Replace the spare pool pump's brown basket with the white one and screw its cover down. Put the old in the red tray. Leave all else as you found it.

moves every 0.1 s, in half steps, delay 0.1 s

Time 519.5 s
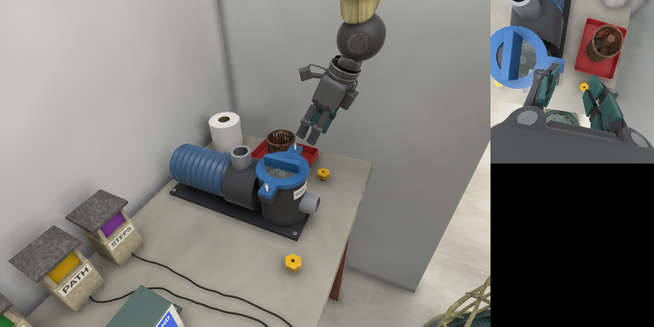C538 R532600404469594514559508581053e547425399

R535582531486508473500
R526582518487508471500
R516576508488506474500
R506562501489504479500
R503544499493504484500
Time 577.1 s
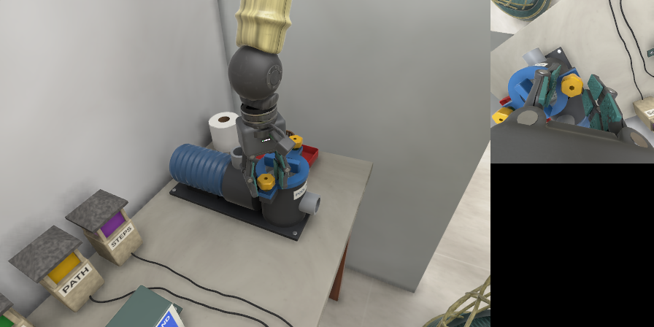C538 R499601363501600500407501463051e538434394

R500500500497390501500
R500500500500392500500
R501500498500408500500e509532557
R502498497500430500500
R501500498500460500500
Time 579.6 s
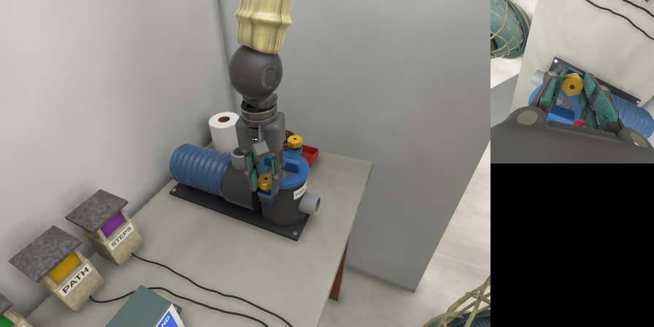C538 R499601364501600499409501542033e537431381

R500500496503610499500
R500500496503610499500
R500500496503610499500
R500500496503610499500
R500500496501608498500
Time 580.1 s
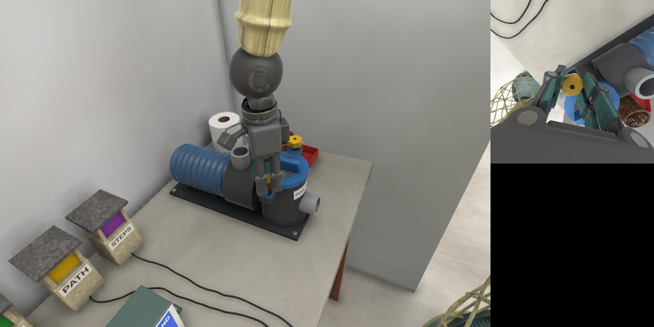C538 R499601364500600499491501600033e536429367

R499500497501608498500
R499500497503610499500
R500500496501610498500
R500500496501610498500
R500500496502610497500
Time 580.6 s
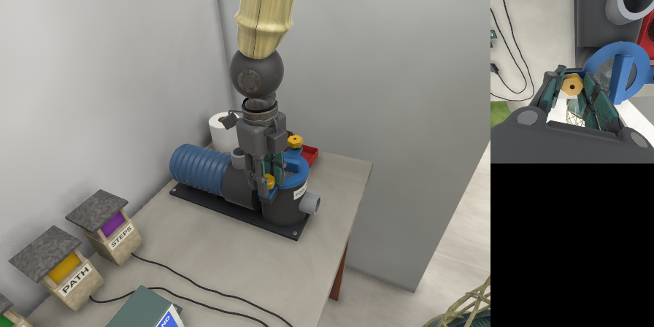C538 R499601364500600499582501558033e536429355

R499500497501610498500
R500500496501610498500
R502500497499608497500e502518428
R502500497499608497500e502522424
R502500497499608497500
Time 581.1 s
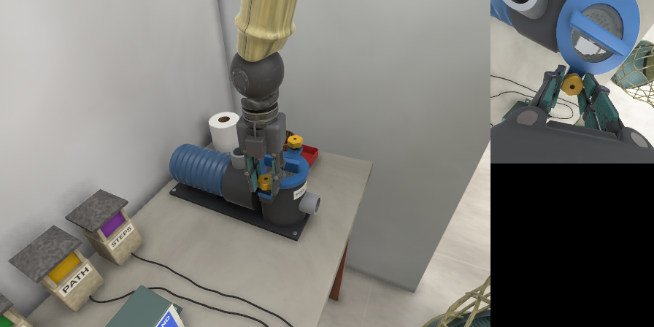C538 R499602364499600499591500458033e536432338

R502500497499610497500
R502500497499608497500
R502500497499592497500
R502500497499570497500
R502500497499540497500
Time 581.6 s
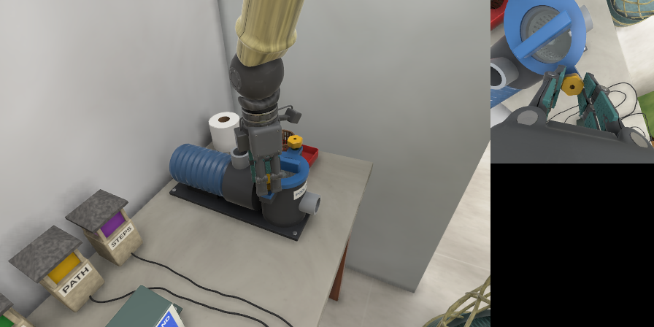C538 R499602364499600500515500401033e538439318

R502500497498514499500
hold
hold
R501500498500500500500
hold
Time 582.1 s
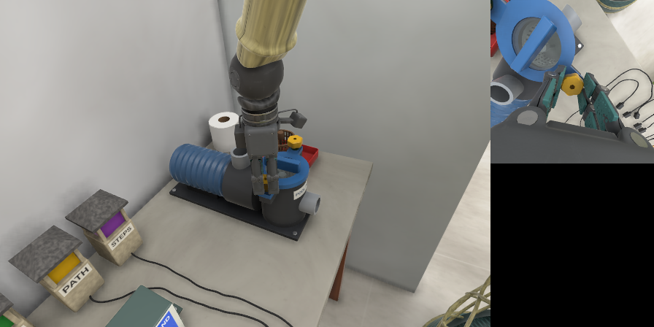C538 R499602364500600500497500400033e538441314

hold
hold
R501500498500498500518
hold
hold
hold
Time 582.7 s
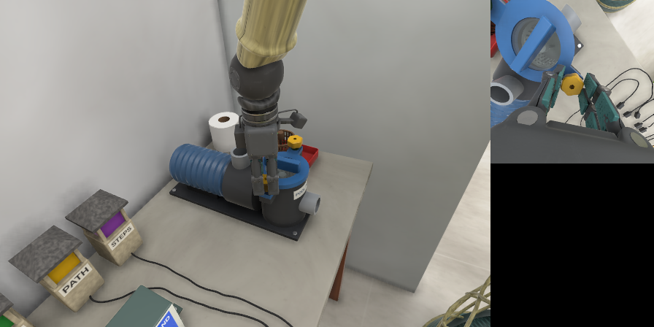C538 R499602364499600500496500400045e538441314

R500498500498492499500
R501500498498470499500
R503500499498446499500
R502500501498420499500
R500498500500400500500
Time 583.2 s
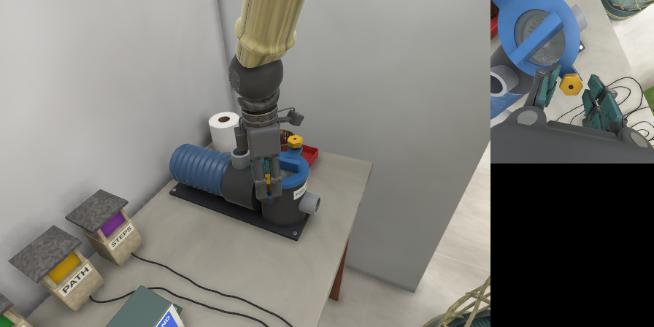C538 R499602363500600499518499402051e537439319

R500500500500390500500
R501498498500390500500
R501498498500390500500
R501500498498392499500
R500500500498392499500
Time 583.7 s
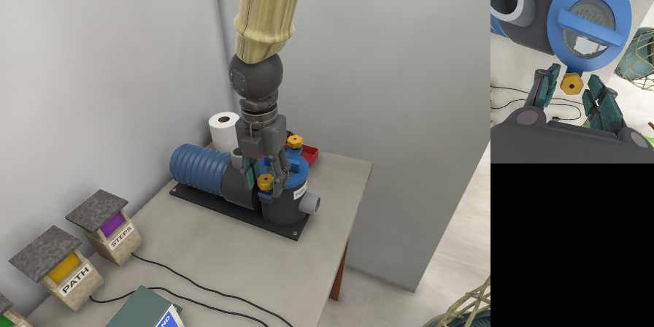C538 R499602363500600500593500463051e536432338

R502500501500392500500
R503498499500390500500
R501498498498390499500
R500500500498392499500
R499500502500392500500
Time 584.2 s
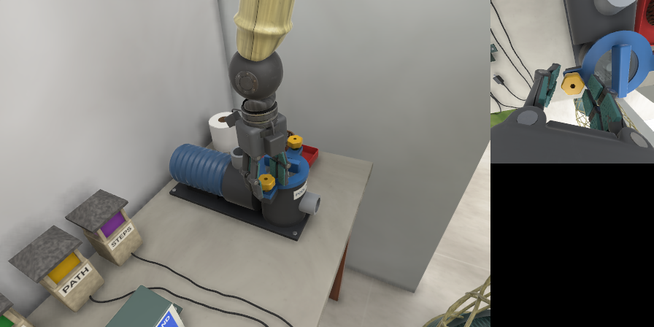C538 R499601363501600499579500562051e536430354

R500500500500392500500
R501498498500392500500
R501498498498392499500
R502498501498392499500
R502500501500390500500
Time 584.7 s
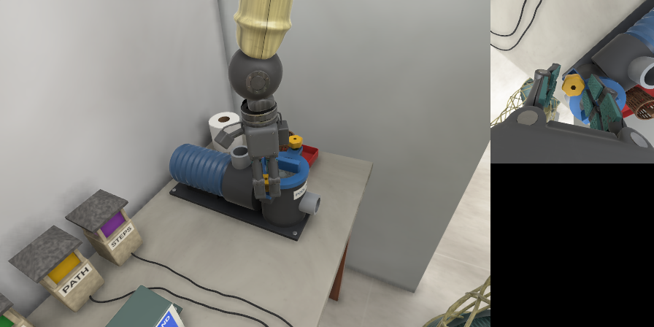C538 R499601363501600500487500599051e536429366

R500500500500390500500
R501500498498392499500
R501500498498392499500
R500500500499392502500
R499500502499390502500
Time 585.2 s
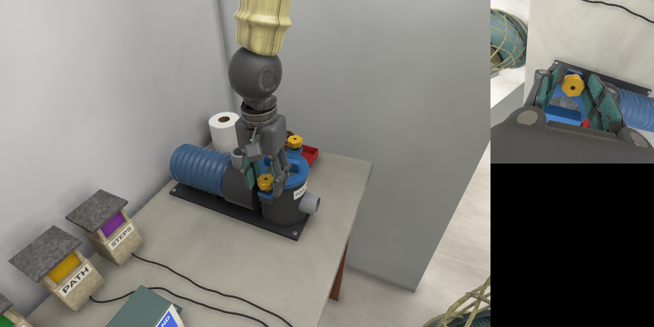C538 R499601363501600500408501539051e537431381

R500498500500390500500
R500498500500392500500
R501500498498392499500
R501500498498392499500
R500500500500390500500
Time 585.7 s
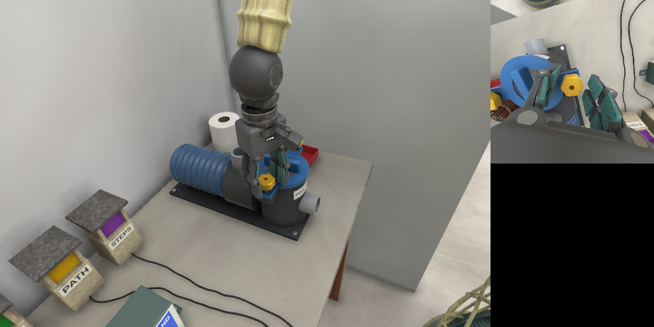C538 R499601363501600500420500440051e539436400

R500498500500396500500
R501498498500416500500e511530558
R501500498500438500500
R503500499500468500500
R501500498
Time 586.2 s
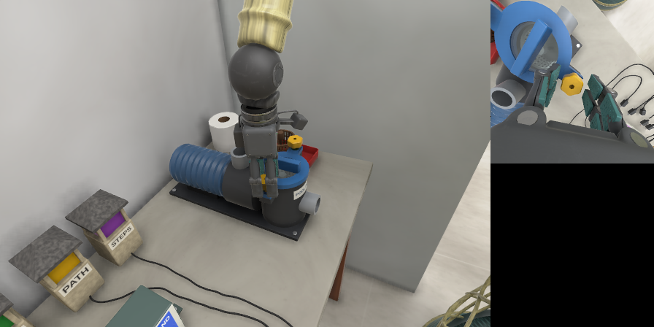C538 R499601363500600500493500400051e541444416

R499500497500500500500
R501498498500500500460
R502498501500500500460
R502500501500500500460
R501500498500500500466
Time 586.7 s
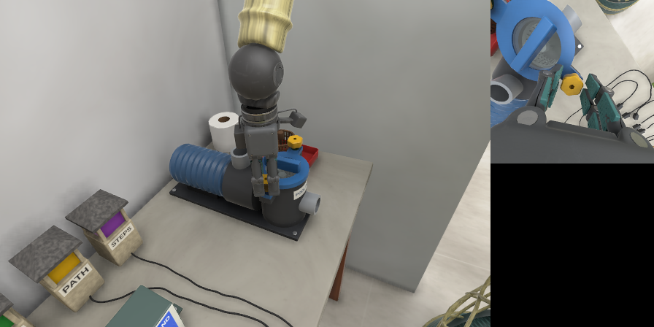C538 R499601364500600500498500400034e541444417

hold
hold
R501500498500506500500
R501500498500528500500
R501500498500554500500
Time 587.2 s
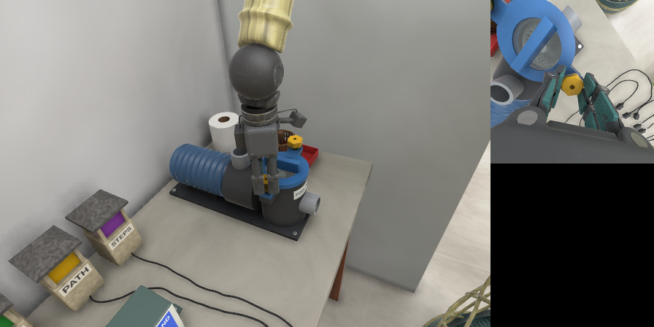C538 R499601364500600500496500400033e541444416

R501500498500580500500
R501500498500600500500
R501500498500608500500
R501500498500610500500
R501500498502610501500
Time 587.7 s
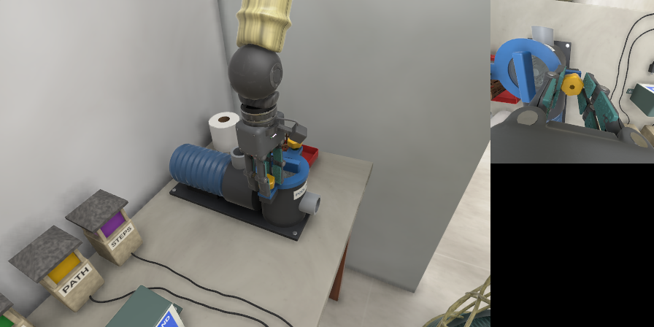C538 R499601364501600500427500431033e539437403

R501500498502610501500
R501500498502610501500
R501500498502610501500
R501500498503608499500
R501500498503608499500
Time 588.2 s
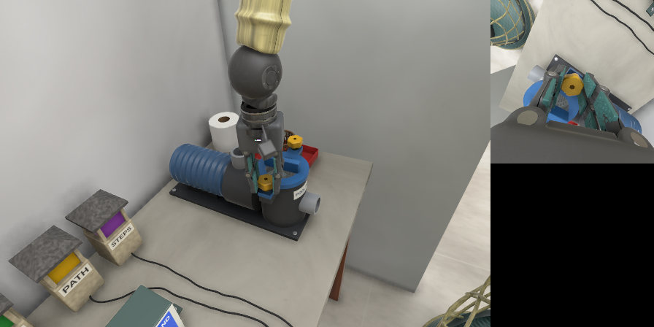C538 R499601364501600499408501539033e537431381

R502500497503610499500
R502500497503610499500
R502500497503608499500
R502500497503608499500
R502500497504610498500
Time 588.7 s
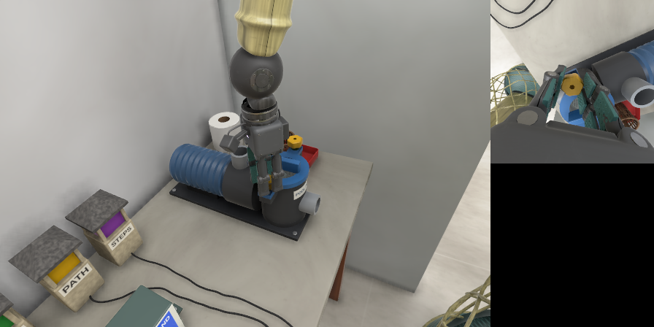C538 R499601364500600499477501597033e536429369

R502500497502610497500
R502500497502608497500
R502500497502608497500
R502500497502610497500
R502500497502610497500
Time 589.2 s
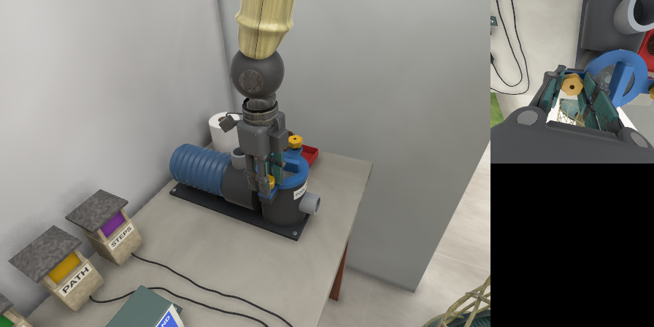C538 R499602364499600499579501561033e536429354

R502500497500608496500
R502500497500608496500e498512438
R502500497499608497500
R502500497499610497500
R502500497499610497500
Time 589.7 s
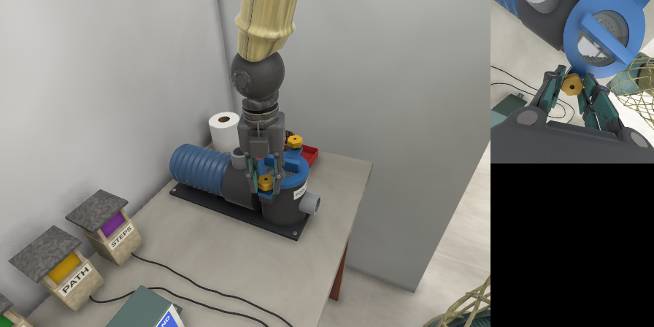C538 R499602364499600500596501472033e536431342

R500500496499608497500
R500500496499608497500
R502500497498604499500
R502500497498586499500
R502500497498562499500
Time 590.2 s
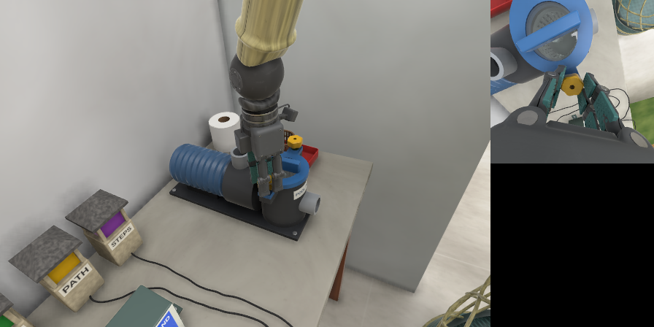C538 R499602364500600500526500403033e537438320

R502500497498532499500
hold
hold
R501500498500500500500
hold
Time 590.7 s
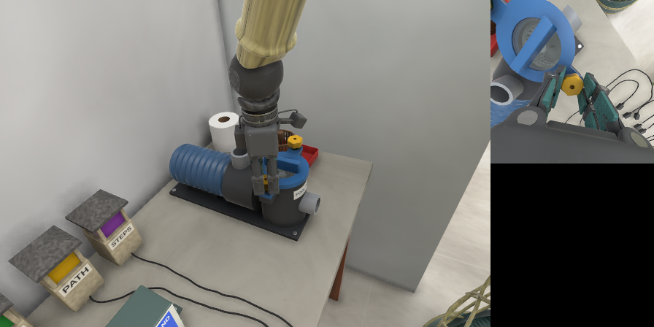C538 R499602364500600500497500400033e538441314

hold
hold
R501500498500498500518
hold
hold
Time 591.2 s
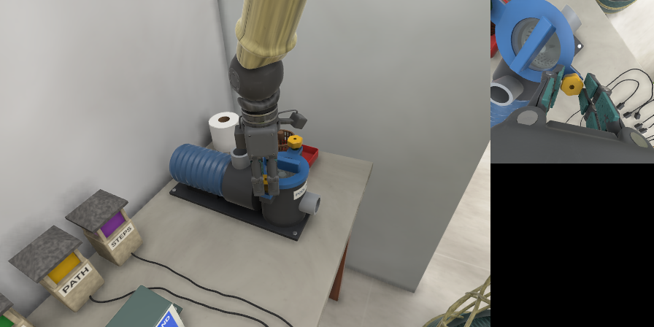C538 R499602363500600500496500400047e538441314

hold
R500498500500494500500
R500500500498466499500
R501500498497432498500
R503500499498408499500
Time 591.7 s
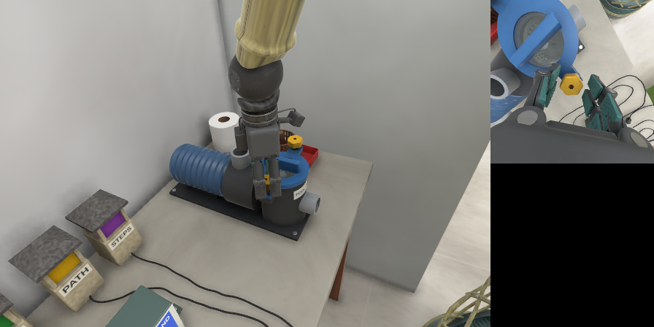C538 R499602363500600500515500401051e537440316

R502500501500396500500
R501500498500392500500
R499498497498392499500
R500498500498392499500
R499498502497390501500
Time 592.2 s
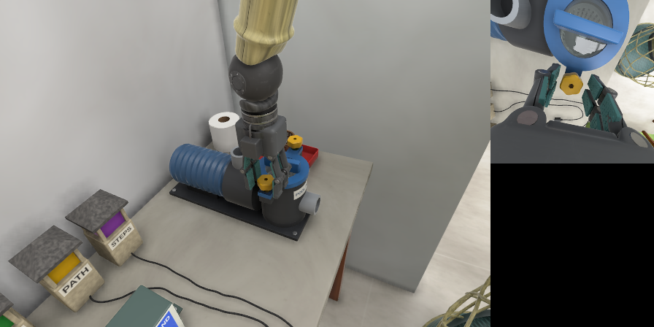C538 R499602363501600500591499458051e536433335

R502500501498390499500
R503500499500392500500
R501500498500392500500
R501498498500390500500
R500498500498392499500
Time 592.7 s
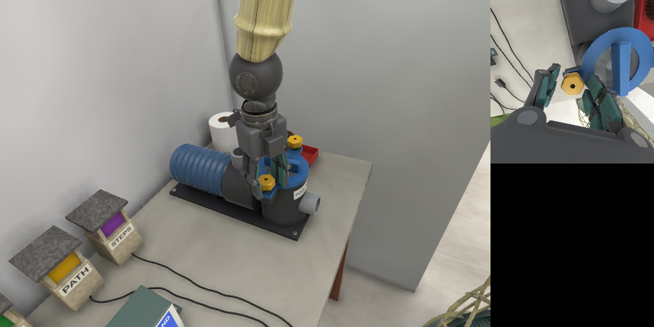C538 R499602363501600500582499558051e535430352

R500500500498392499500
R500500500500390500500
R501500498500390500500
R501498498498392499500
R502498501498392499500
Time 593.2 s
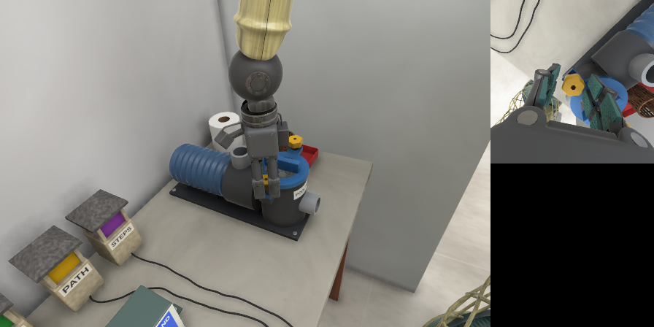C538 R499602363501600500481500598051e536430367

R501500503499392502500
R500500500499392502500
R499500497500390500500
R500500500500392500500
R502500501498392499500
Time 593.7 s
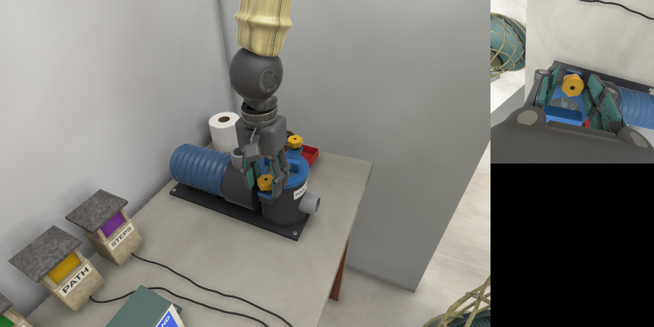C538 R499602363500600500409500542051e536430378

R502500501500392500500
R500498500500400500500
R499498497500414500500
R499498497500448500500
R501500498500482500500
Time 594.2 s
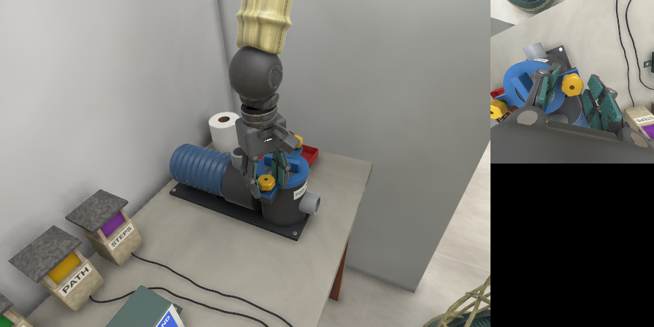C538 R499602363500600500411500455051e538435395

hold
R500500500500500500460
R500498500500500500460
R502498501500502500460
R501500498500502500466
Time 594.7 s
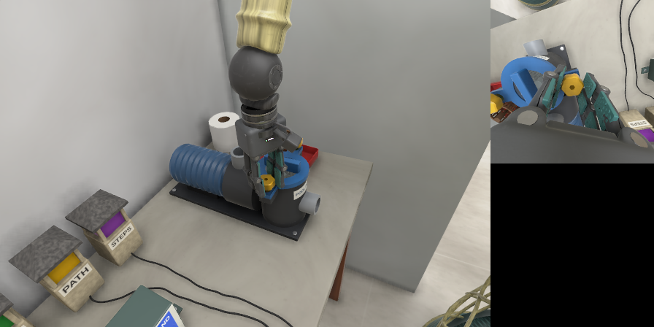C538 R499602363501600500412500452034e538435397

R501500498500502500500
R501500498500520500500
R501500498500544500500
R501500498500572500500
R501500498500596500500
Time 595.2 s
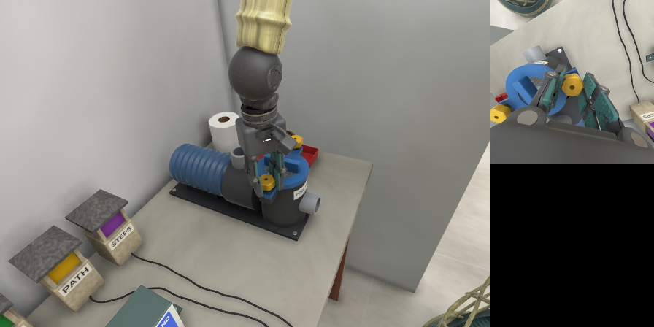C538 R499602363501600500403501474033e538434394

R501500498502606501500
R501500498502606501500
R501500498502608501500
R503500499502608501500
R503500499503606499500
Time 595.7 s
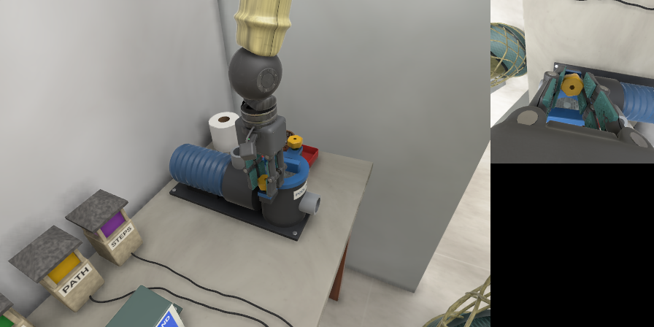C538 R499602364501600499434501575033e536430375

R504500498503606499500
R502500497503606499500
R502500497503606499500
R502500497503606499500
R502500497503608499500
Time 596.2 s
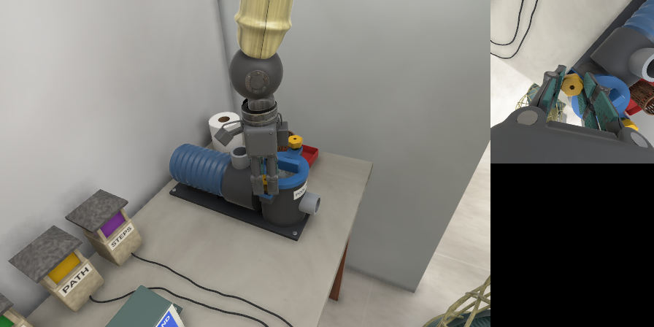C538 R499602364500600499529501596033e536429363

R502500497502608497500
R502500497502606497500
R502500497502606497500
R502500497502606497500
R502500497502588497500
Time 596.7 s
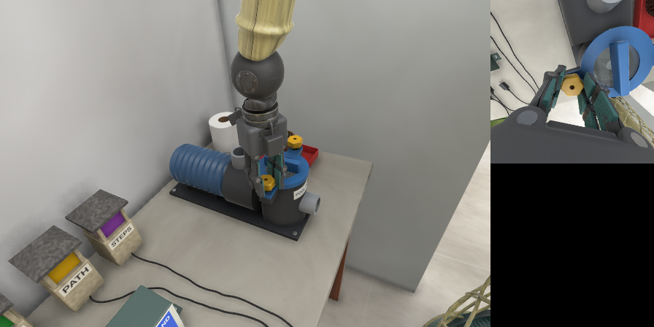C538 R499602364499600499594501535033e535430353

R502500497502566497500
R502500497500566496500
R502500497499574497500
R502500497499562497500
R502500497501544498500
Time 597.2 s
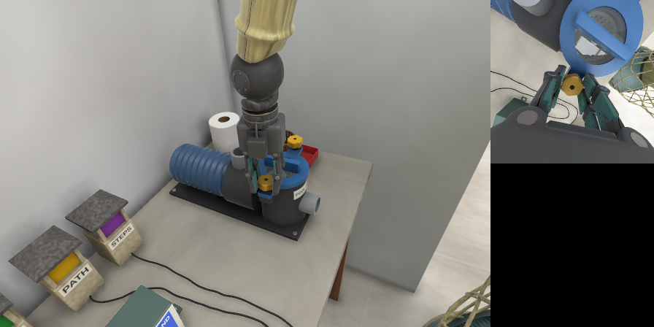C538 R499602364500600499595500470033e536432342

R501498498500486500500
hold
hold
hold
hold
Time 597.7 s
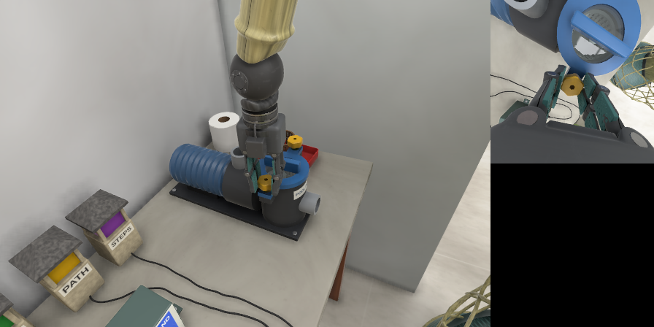C538 R499602364500600499595500470033e536432340

R501498498500510500500
R501498498500524500500
R501498498500532500500
R501498498500534500500
R501498498500530500500
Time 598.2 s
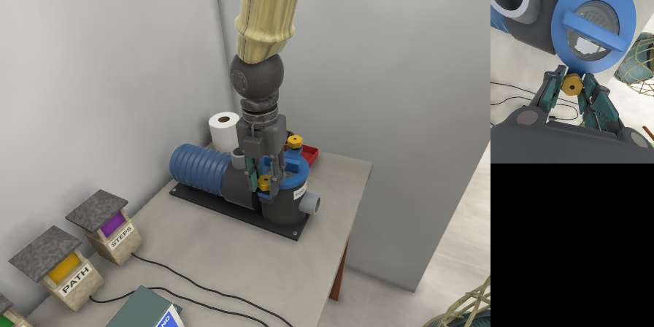C538 R499602364500600500590500457033e536432338

R501498498500524500500
R501498498500518500500
hold
hold
R501498498500506500510
